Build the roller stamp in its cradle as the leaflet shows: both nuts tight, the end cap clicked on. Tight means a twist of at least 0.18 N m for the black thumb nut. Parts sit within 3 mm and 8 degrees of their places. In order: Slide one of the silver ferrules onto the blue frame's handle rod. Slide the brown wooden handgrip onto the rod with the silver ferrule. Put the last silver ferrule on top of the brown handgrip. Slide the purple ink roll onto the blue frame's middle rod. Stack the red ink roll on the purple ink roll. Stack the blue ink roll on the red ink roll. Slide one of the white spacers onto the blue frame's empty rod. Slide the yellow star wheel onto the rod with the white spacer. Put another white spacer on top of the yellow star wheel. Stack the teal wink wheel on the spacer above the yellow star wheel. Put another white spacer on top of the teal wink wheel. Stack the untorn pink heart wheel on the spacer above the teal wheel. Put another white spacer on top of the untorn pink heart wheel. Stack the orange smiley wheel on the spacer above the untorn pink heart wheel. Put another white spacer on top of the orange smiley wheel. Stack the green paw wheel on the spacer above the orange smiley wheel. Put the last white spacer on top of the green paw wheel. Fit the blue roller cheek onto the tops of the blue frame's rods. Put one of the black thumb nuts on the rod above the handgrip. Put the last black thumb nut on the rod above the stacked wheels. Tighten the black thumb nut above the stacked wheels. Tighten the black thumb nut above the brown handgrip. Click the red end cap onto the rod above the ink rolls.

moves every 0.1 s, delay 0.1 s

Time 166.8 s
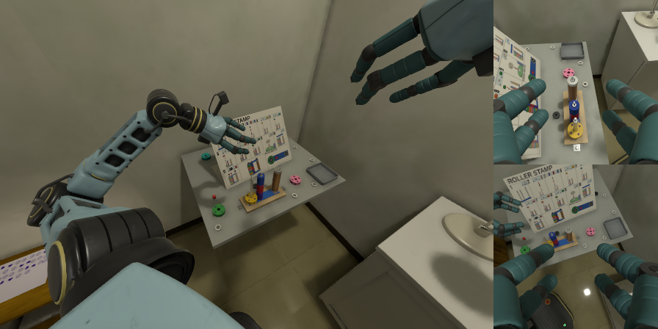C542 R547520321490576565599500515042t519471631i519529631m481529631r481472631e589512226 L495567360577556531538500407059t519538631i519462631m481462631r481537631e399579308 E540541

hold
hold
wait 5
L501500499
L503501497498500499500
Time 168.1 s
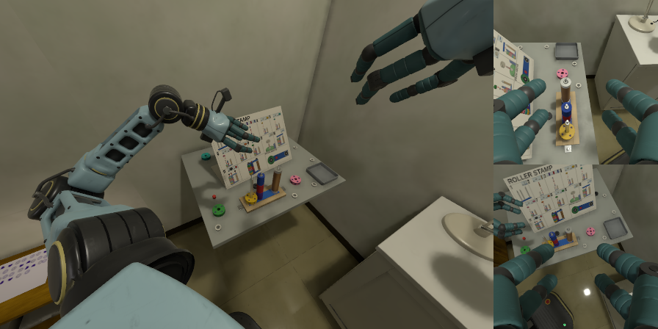C542 R547520321490575565599500515042t519471631i519529631m481529631r481472631e589512226 L498567358578557526537492408059t519538631i519462631m481462631r481537631e399577310 E540541

L524518478473499498500e508496514
L525521473468499499500e510494516
L525524469463497502500e510493517
L524526466458495505500e510490518
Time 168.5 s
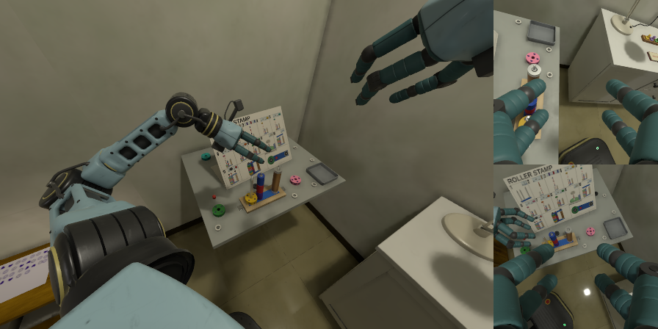C542 R547520321490576565599500515042t519471631i519529631m481529631r481472631e589512226 L506574350578562507538462416060t519538631i519462631m481462631r481537631e402576315 E540541

L522529463454493508500e510486518
L517531462451490513500e509485517
L511533462448486518500e511482517
L505534464447482524500e508480515
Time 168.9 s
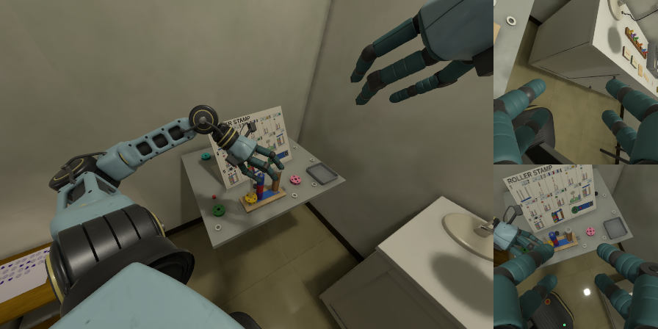C542 R547520321490576565599500515042t519471631i519529631m481529631r481472631e589512226 L513585337572566479551429451060t519538631i519462631m481462631r481537631e405572321 E540541

L498535467445477529500e507476513
L490536471445473534500
L483535476445468538500e502473506
L476533483446463542500
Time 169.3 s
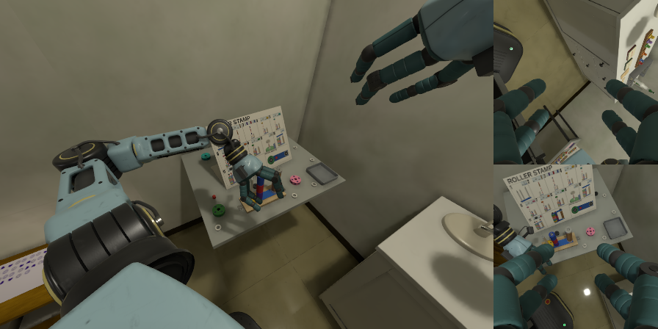C542 R547520321490576565599500515042t519471631i519529631m481529631r481472631e589512226 L512597326558566452580441515060t519538631i519462631m481462631r481537631e408565325 E540541

L470531489447459545500e497470499
L464529495448455547500e495474495
L460526501448452548500e491477490
L457523507448448547500e489479486
